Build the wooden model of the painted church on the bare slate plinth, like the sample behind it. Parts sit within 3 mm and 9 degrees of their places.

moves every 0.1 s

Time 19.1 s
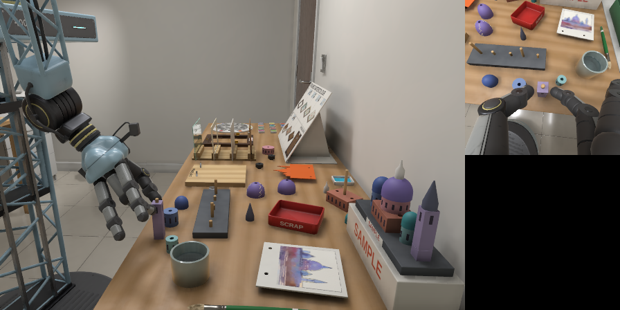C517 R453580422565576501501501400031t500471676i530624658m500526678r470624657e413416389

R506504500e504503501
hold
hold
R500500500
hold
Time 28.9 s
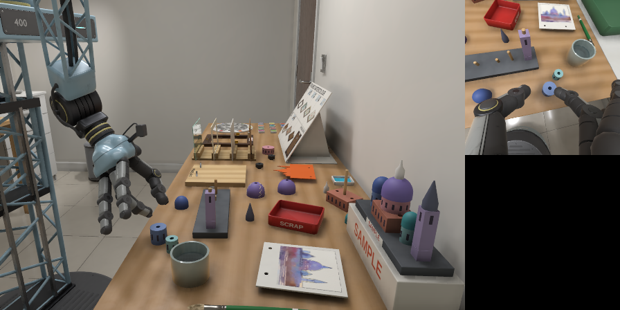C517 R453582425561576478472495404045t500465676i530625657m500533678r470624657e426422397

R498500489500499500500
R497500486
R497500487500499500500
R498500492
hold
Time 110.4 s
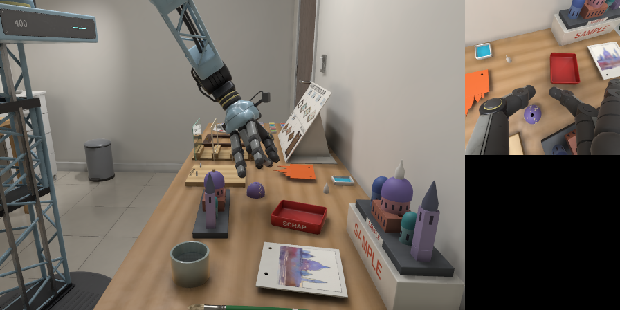C517 R526572472556577470457497410025t500474675i530622659m500522677r470620661e444442412

R550519518498494497500t500501500m500499500
R550518518499493497500t500504499i500499500m500495499r500502498
R550519518499493497500t500501500i500500499m500500501r500501499
R550518517499493496500i500503497m500501500r500501499e516524526
R549519518498494496500i500505496m500503501e516526529
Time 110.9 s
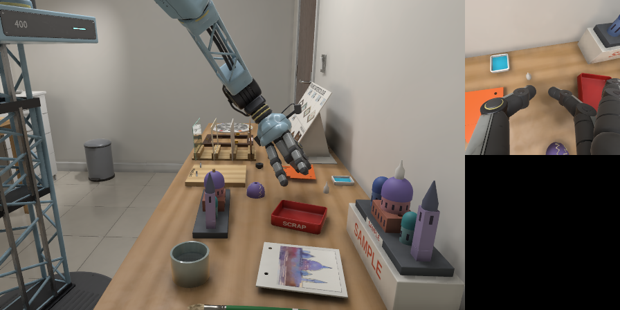C517 R552581481563574475467496406023t500475676i530621661m500522678r470624658e455452427

R543516515498494497500e514523527
R532512512499496498500
R519508506500497498500
hold
hold
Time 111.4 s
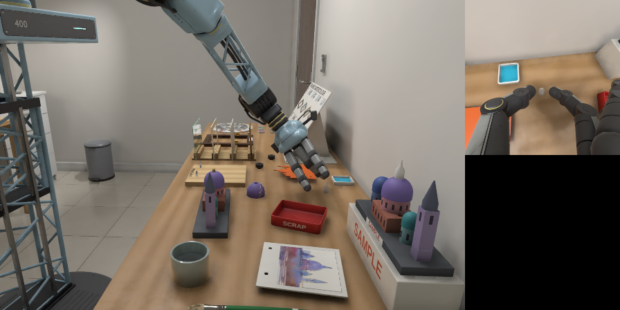C517 R563586485566572477472496404025t500475676i530625657m500523678r470624657e459460436

hold
R500500500
R501501500
R502507499
R503515498
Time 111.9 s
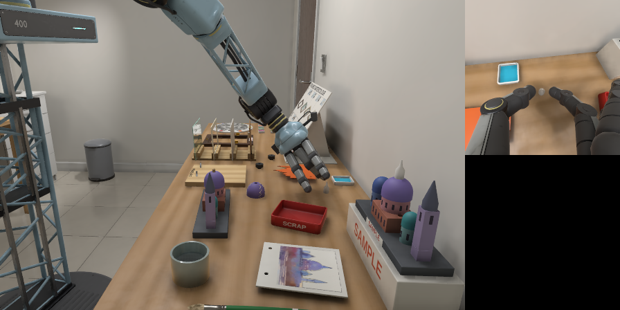C517 R564587485566572477472496404025t500475676i530625657m500523678r470624657e459461436

R505522497
R506524497
R506520498
R504515499
R502507499
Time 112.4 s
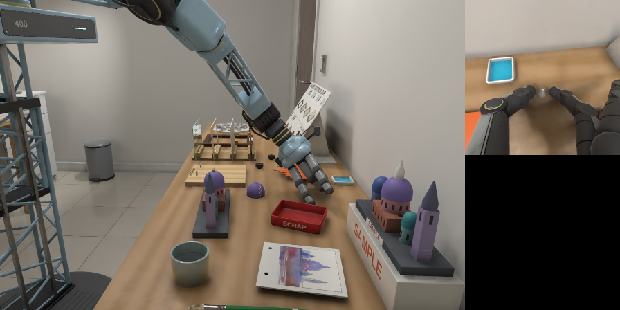C517 R567597484566571477472496404025t500475676i530625657m500523678r470624657e460468440

hold
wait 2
R500500500t500502500m500498500
R500499500t500505500m500495500
Rm500494500
Rt500505500m500494500
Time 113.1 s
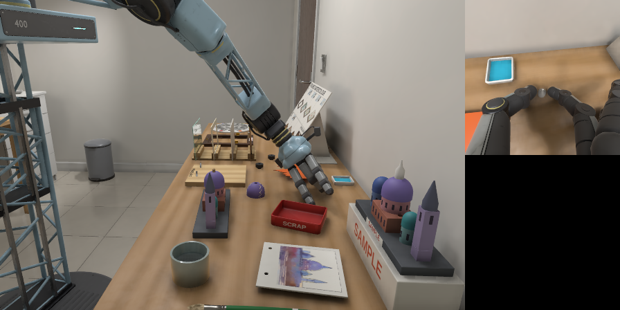C517 R566597484566571477472496404018t500478676i530625657m500519678r470624657e460469440

Rt500505500m500494500
Rt500505500
Rt500501499m500497498
Rt500503498i500497502m500492496r500497503
Rt500505498i500493506m500490496r500493506
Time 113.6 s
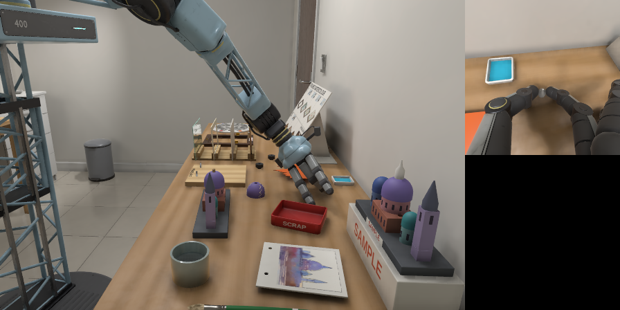C517 R566597484566571477472496404012t500480676i530624658m500516678r470624657e460469440

R500498500i500493506m500491497r500493506
R500489500t500506498i500492506r500492506
R499478500500501500500i500492506r500492506
R496463499i500492506r500492506e498472488
R491454498500502500500i500492505r500492505e496464484
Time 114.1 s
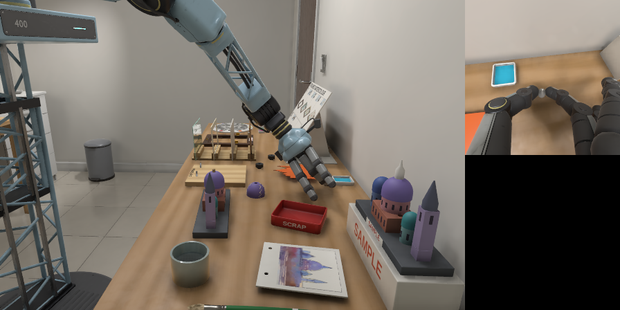C517 R566589484566571477471496404011t500481676i530612667m500515678r470612667e459463437

R479454494500502500500i500492505r500492505e493463479
R467462491500503501500i500492505r500493504e488466474
R456474487500503501500i500492505r500493504
R450484485500504500500
R447491485500504500500i500496502r500495503
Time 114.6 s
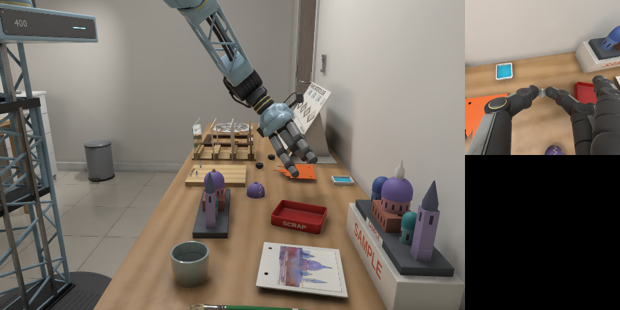C517 R549572479565571474466496406011t500481676i530601674m500515678r470602673e453447424

R447492485500504500500
R447492485500504501500e482490476
R446493485499504501500i500499500r500499500e481491475
R446493485499504501500e481494477
R447491485500504500500i500498501
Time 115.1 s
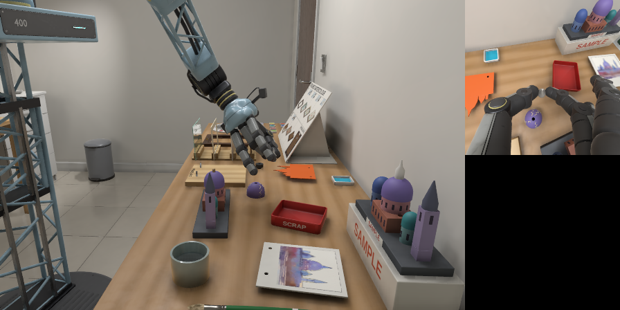C517 R523567471563571470461496408011t500481676i530598675m500515678r470598675e444442411

R446493485500504500500i500497501r500498501
R446491485500504500500
R446493485499504501500
R447492485499504501500e480496481
R448494485500504501500
